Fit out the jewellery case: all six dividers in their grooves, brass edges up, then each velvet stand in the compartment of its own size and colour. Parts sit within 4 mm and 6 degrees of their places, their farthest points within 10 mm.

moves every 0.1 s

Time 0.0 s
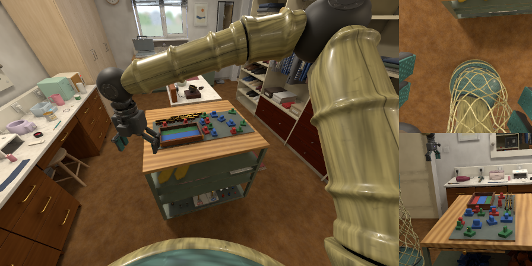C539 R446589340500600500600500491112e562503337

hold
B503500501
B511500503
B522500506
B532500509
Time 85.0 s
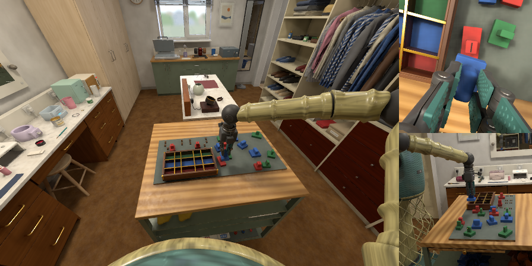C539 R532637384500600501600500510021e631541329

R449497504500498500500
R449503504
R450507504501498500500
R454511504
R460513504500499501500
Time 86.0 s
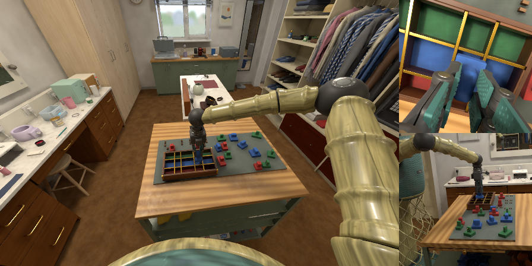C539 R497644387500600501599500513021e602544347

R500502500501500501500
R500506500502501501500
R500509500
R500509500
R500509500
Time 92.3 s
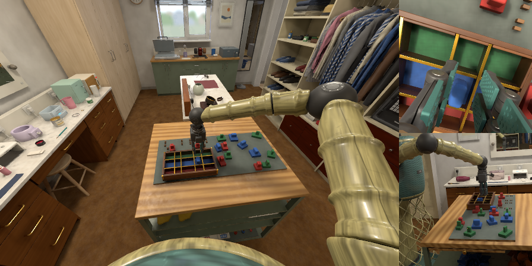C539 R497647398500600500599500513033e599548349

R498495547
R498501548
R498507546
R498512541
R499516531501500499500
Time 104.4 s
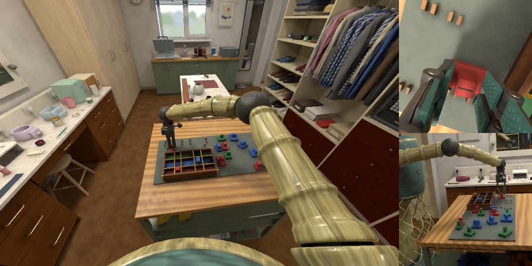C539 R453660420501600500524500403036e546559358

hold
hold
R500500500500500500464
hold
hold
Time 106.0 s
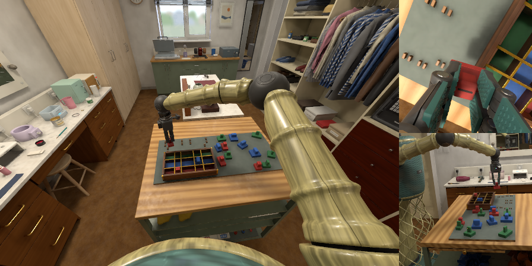C539 R453639411500600501534501406023e554542355

R502493469499469499500
R501496470499468500500
R501498468499468500500
R503500468499468500500
R503501469499468500500
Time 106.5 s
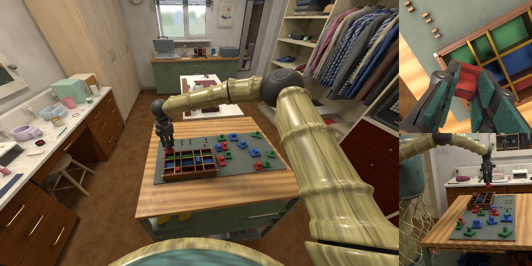C539 R455636392500600501584500445023e562540354

R502503469499468500500
R502505469499468499500
R502507470500469499500
R501510468500472500500
R502512468499477500500
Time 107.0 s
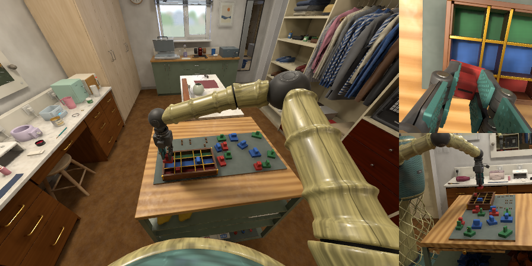C539 R456639375501600501600499500023e567542355

R502513476499486500500
R501513487500494500500
R500509495
hold
hold
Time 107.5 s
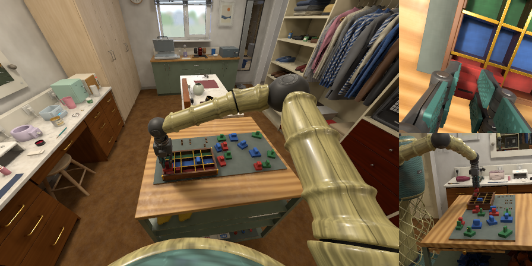C539 R457644368501600501599499514023e567544355

hold
R500502500
R500506500
R500509500
R500509500
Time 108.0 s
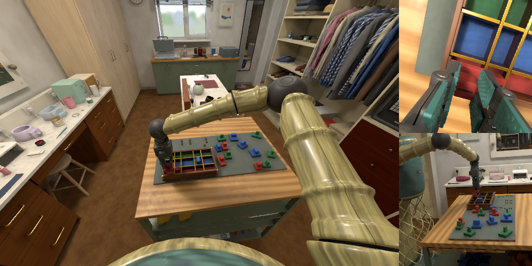C539 R457647368501600501599499513023e567546355

R500509499
R500509499
R500509500
R500509500
R500511500
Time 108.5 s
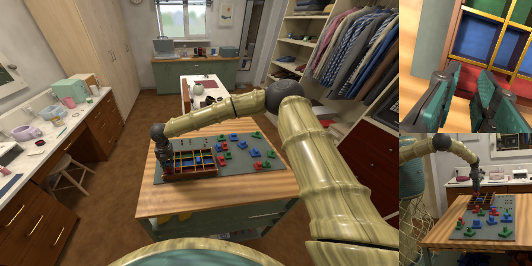C539 R457652368501600501599499513023e566548356

R500512500
R500512500
R500511500
R500508500
R500505500
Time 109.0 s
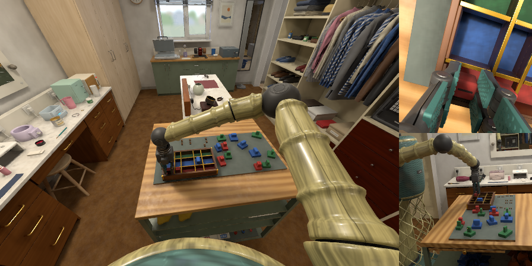C539 R457658368501600501599499513023e565552357

R500503500
hold
hold
R499501500500500500510
R499501500500500500509
hold
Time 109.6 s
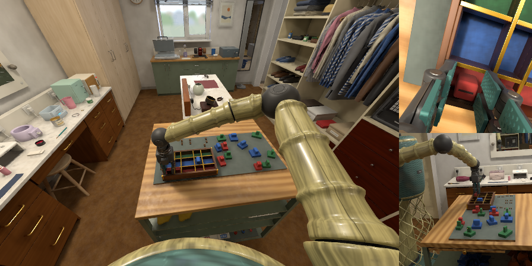C539 R457658369500600501599499513032e565552357

hold
R501494500
R502486500
R512478504500501500500
R528475510500504500500
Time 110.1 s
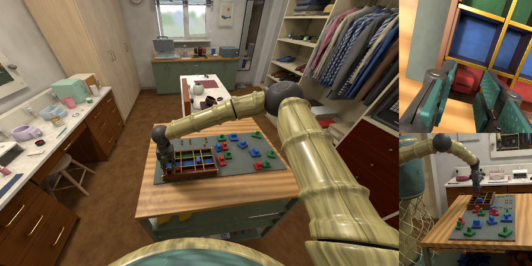C539 R459653369501600501599499513032e568549356

R541477516500511500497
R548484519500520500500
R551489521500527500500
R552491520500532500500
R553494520500534500500
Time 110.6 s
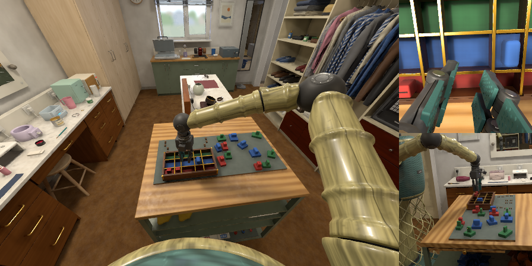C539 R481645378500600501598500480029e591542350

R553495521500534500500
R552498520500534500500
R552500520500535499500
R553502520500534499500
R552504521500534500500
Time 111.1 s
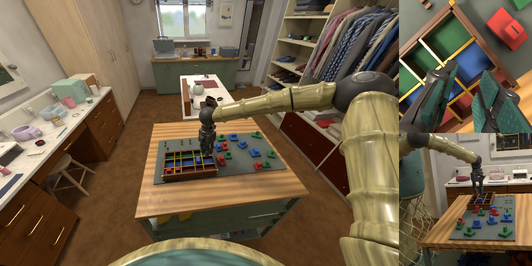C539 R513644390501600501561500421029e611539341

R551506520500533500500
R551508520500532500500
R550510520500528500500
R548513519500520500500
R537515514501511500500
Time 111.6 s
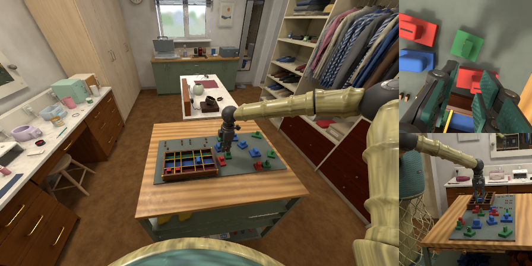C539 R540649401500600500512500401029e625541334

R522517508501504499500
R509513503500501499500
hold
R499500500
hold
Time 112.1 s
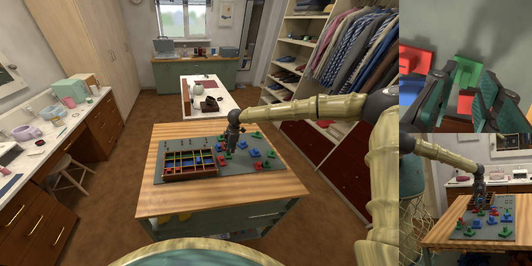C539 R546654404500600500508500400029e627544333

R500500500
R500502500500500500495
R499506500
R499508500
R500509500500499499500
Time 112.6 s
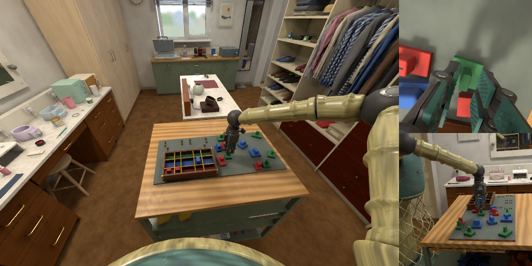C539 R546656404500600501508500400024e627545334

R500509500
R499509499500500500500
R499507499
R500505500
hold
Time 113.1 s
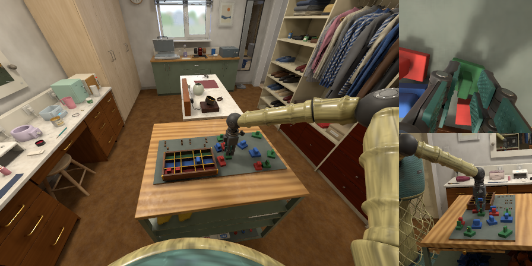C539 R546661404501600500508500400024e626547335

hold
R500499500500500500476
hold
hold
hold
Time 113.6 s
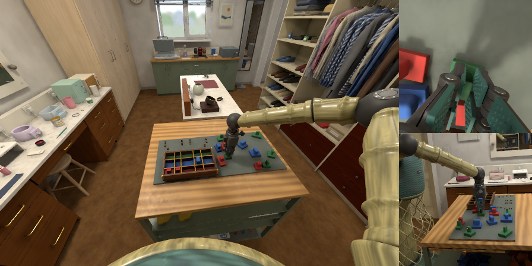C539 R546661404501600500508500400011e626547335

hold
hold
R499492500
R499483500
R497470499
R492462499
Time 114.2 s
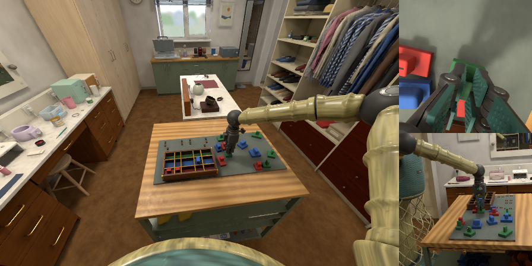C539 R546654404501600501508501400011e627544333

R483459499
R473463499
R462472500500499500500
R454483499500498500500
R450491499500498500500
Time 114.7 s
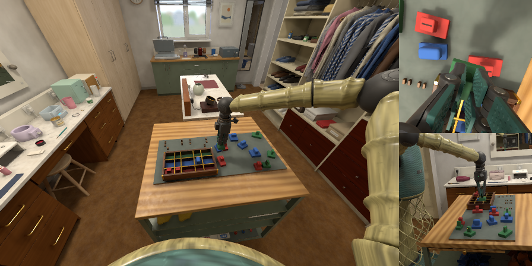C539 R530637403501600501510501400011e618535336

R450497499
R450503498500498500500
R451507498
R454511498501498501500
R459514498
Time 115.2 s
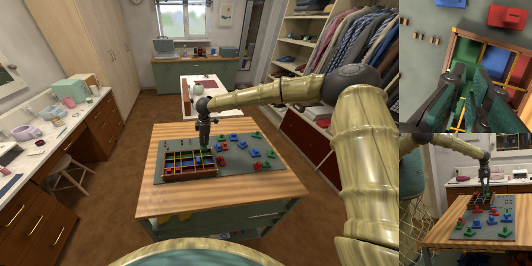C539 R504639402501600501513500401011e598535345

R473514499
R486512500
R495507500
hold
hold
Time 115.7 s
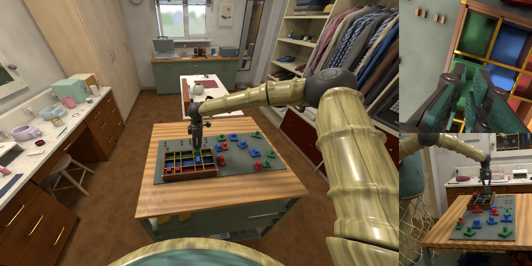C539 R495644402500600501513501401011e591538349

R500494499
R500490500
R500494500
R500501499
hold
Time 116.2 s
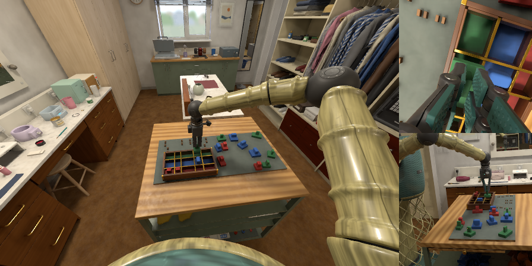C539 R496642402500600501513501401011e592537348

R500501500
hold
hold
R501502500
R501506499499500500500
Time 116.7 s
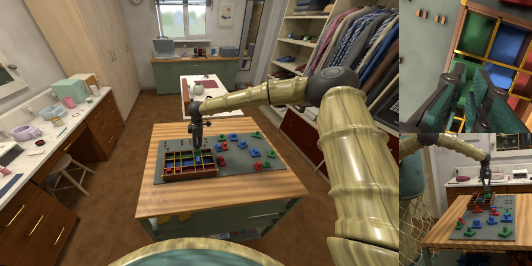C539 R496642402500600501513501401011e592538348

R501508499
R500509500
R500509500
R500509500
R500508500
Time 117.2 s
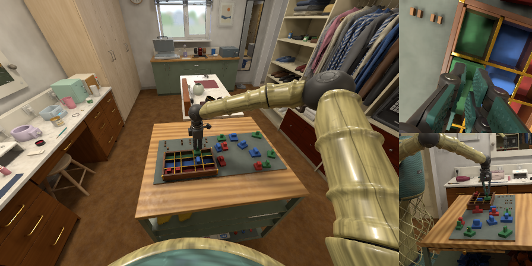C539 R496647402500600500513500401011e592540349

R500509500
R500511500
R500513500
R499512500
R499511500
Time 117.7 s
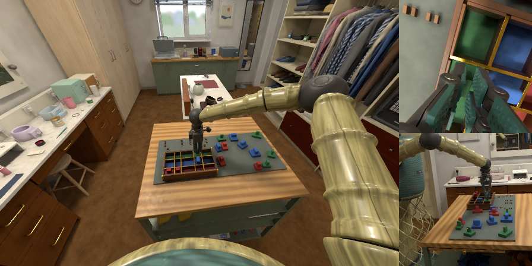C539 R496653402500600500513500401011e591544350

R500508499
R500505499
hold
hold
R499500500
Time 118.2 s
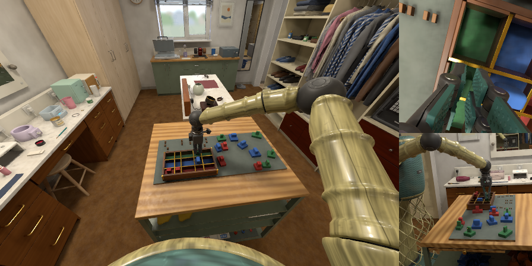C539 R496656402500600500513500401011e590545351

hold
R500500500500499500510
R500500500500499500509
hold
hold
R500499499
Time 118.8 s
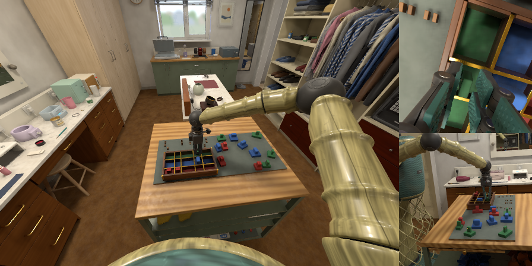C539 R496656402500600500514500401020e590545351

R501492500
R503484503
R512479513
R522478523500500500510
R531482531
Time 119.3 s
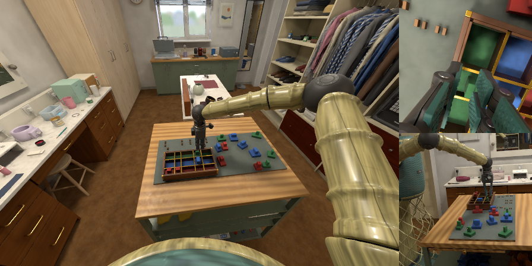C539 R501648407500600500514500401025e594542349

R535487534500499500500
R535491535
R535494536
R535499536500499500500
R536503536
